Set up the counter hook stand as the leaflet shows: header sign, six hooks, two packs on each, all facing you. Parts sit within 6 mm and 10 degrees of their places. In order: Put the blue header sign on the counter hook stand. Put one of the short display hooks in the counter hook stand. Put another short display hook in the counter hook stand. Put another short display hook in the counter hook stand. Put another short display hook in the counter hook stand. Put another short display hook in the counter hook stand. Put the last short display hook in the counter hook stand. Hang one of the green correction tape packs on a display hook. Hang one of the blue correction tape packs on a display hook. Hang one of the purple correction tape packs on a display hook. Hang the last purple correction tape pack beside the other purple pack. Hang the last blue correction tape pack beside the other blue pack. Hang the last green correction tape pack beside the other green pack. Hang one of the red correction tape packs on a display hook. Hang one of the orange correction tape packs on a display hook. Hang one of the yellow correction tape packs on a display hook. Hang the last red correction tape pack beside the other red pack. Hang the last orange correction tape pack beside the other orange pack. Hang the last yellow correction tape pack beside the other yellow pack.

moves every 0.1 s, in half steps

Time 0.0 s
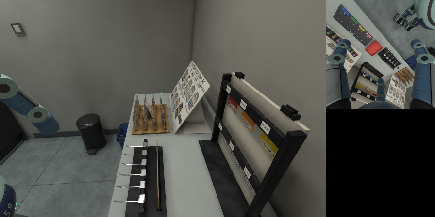C532 R459523265500600500462500593142t500418647i571541647m429541647e380459299

Rt500501500i499500500m501500500
R497504507500502500500t500512500i490494500m510494500
R492512517500506500500
R481524533500510500500t500511500i491495500m509495500
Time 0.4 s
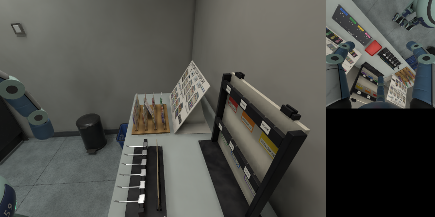C532 R458525267500600500465500594126t500429647i561535647m438535647e379459300

R469536552500516500500t500507499i491495499m509495499
R462544567500522500500t500506500i491495500m509495500
R456550573500524500500t500505500i491495500m509495500
R455552575500524500500t500506500i490494500m510494500
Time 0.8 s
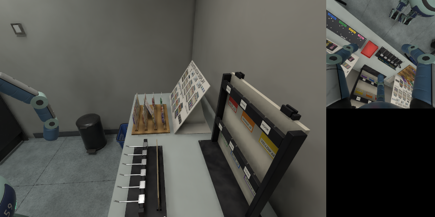C532 R449535282500600499481501598106t500436647i552530647m448530647e369457304

R456552577502524499500t500507500i490494500m510494500
R456552577503526501500t500508500i490494500m510494500
R456554577501526502500t500508500i490494500m510494500
R456554577500524500500t500508500i490494500m510494500
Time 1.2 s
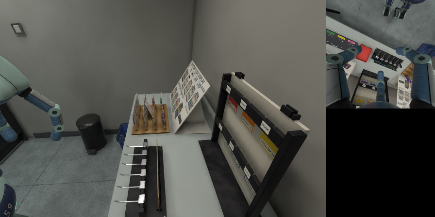C532 R440547299500600499500501600082t500446647i540523647m460523647e360456305

R456552577502524499500t500508500i490494500m510494500
R456552577503526501500t500508500i489494500m511494500
R456554577503524501500t500511500i489494500m511494500
R456554577503524501500t500512500i489494500m511494500
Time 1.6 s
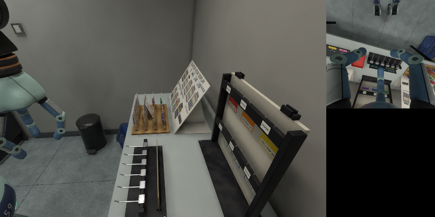C532 R430559316500600499519501598056t500457647i528516647m472516647e355456302

R456552577503524501500t500512500i489494500m511494500
R459550573503524501500t500512500i493496500m507496500
R461548569503522501500t500513500i495497500m505497500
R470540554503518501500t500513500i496498500m504498500
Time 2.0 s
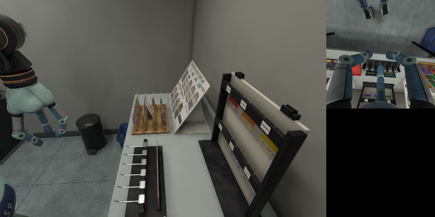C532 R422570331500600499536501593033t500472647i520511647m480511647e359456299

R481526538502512499500t500503499i495497498m505497498
R489514521503506501500t500509496i485491493m515491493
R495504508t500505498i494497497m506497497
Rt500512496i489493494m511493494
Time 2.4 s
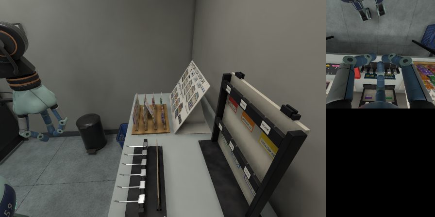C532 R420572335500600500540500592012t500480644i510506643m490506643e362456300

R500500500500500500500t500500503i508504504m492504504
Rt500501500i500499500m500499500
Rt500495503i509506505m491506505
B503501498
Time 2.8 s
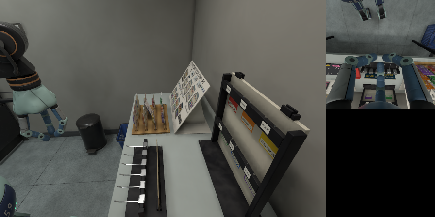C532 R420572335500600500540500592016t500482646i513507645m487507645e362456300

B512502492
R504500502 B524503485
Ri501500500 B536505478
Rm499500500 B547506471
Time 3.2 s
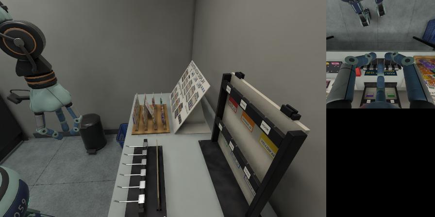C532 R432572337500600500544500590023t500480647i517510647m483510647e370456304

B555507466
B560508463
B563508461
B564508460
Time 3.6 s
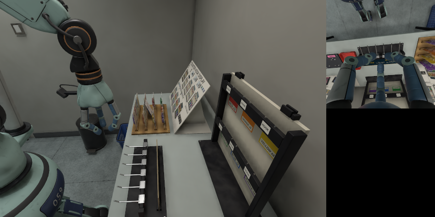C532 R459572342500600500554500584024t500480647i517510647m483510647e393456316

B562508461
B558507463
B552506467
B543505473
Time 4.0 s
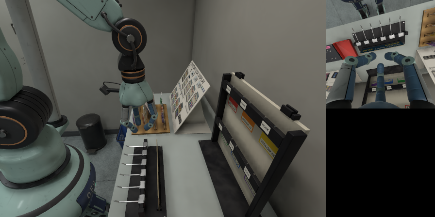C532 R486573343500600500563500578024t500480647i517510647m483510647e417456324

B533505479
R494498499 B522504486
B510502494
hold
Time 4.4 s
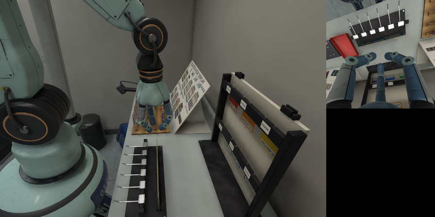C532 R494572343500600500566500575024t500480647i517510647m483510647e428456327

hold
hold
hold
hold
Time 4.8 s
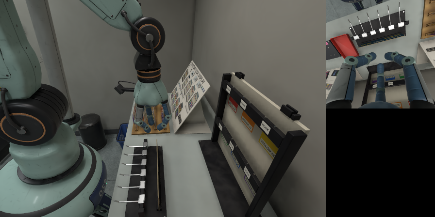C532 R493572343500600500566500575024t500480647i517510647m483510647e427456327

hold
hold
R499514498
R501534497
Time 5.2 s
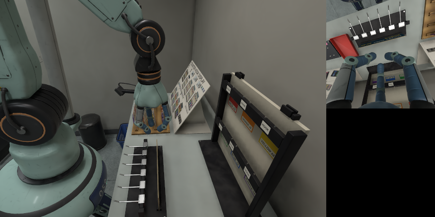C532 R493574343500600500566500575024t500480647i517510647m483510647e428456327

R501556494500502500500
R500570493
R501562494
R501542494
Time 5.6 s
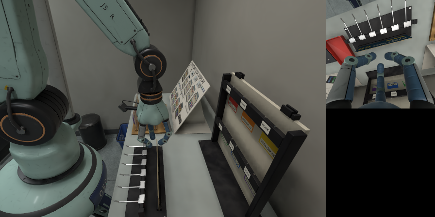C532 R494586341500600500566500575024t500480647i517510647m483510647e440458330

R501520497
hold
hold
hold
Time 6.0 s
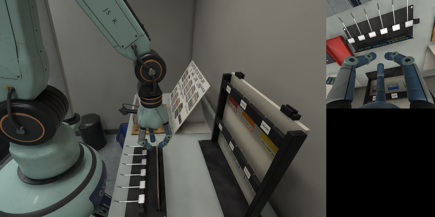C532 R494589341500600500566500575024t500480647i517510647m483510647e442458330

R500504500500506500500
R500508500500512500500
R503514501500520500500
R503520501500528500500
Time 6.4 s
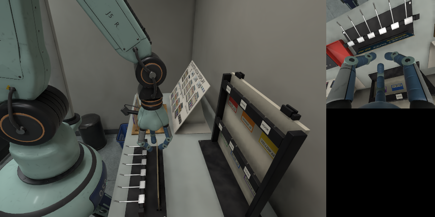C532 R494591341500600500575500567024t500480647i517510647m483510647e444458331

R503524501500534500500
R506524501500536500500
R504526502500536500500
R504526502500536500500
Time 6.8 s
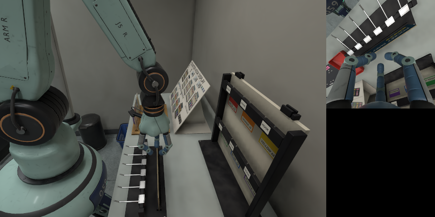C532 R495597341499600500590501544024t500480647i517510647m483510647e450460332

R503526501500536500500
R504524500501536497500
R504526500501536497500
R503528501500534500500
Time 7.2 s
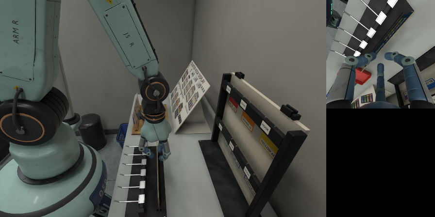C532 R496602341500600500598500521024t500480647i517510647m483510647e457462333

R501536502500528500500
R501544502500518500500
R500542500500508500500
R500538500
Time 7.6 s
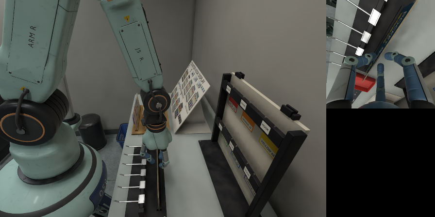C532 R496611342500600500600500506024t500480647i517510647m483510647e467467335

R500532500
R500526500
R500514500
hold
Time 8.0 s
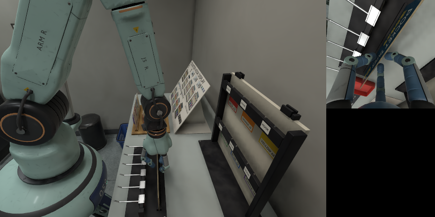C532 R496616342500600500600500506024t500480647i517510647m483510647e473470336

hold
Rt500505500i495497500m505497500
hold
Rt500505500m505497500
Rt500505500i495497500m505497500
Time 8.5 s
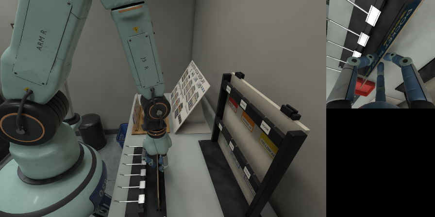C532 R496616342500600500600500507014t500484647i513507647m487508647e472470336

Rt500505500i495497500m505497500
Rt500505500i495497500m505497500
Rt500505500i495497500m506497500
Rt500500499i499499499m506497499
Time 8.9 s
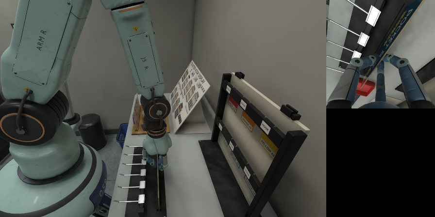C532 R496616342500600500600500507005t500489647i508505648m491505648e472470336

Rt500506497i493495496m507495496
R500502500t500514491i483489487m516489487
Rt500523486i474485479m524485479
Rt500524485i473484477m525484478
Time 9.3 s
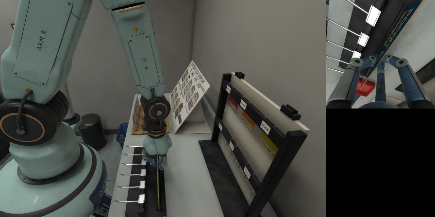C532 R496616342500600500600500507000t500490646i506504646m495504646e473470336

R500498500t500523486m525485478
R500488500t500522486
R500474500
R500458500
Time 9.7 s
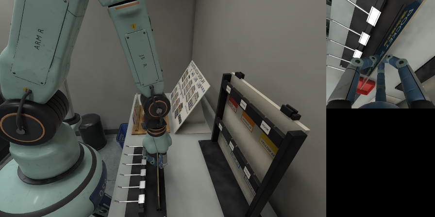C532 R496613342500600500600500506000t500491646i506504645m495504646e470468336

R500442500
R500418500
R502400499
R504392500
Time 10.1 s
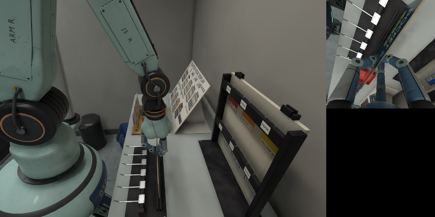C532 R496596342501600500600499507000t500491646i506504645m495504646e451460332

R512390500
R524392501
R537396503501502502500
R550404504500504500500
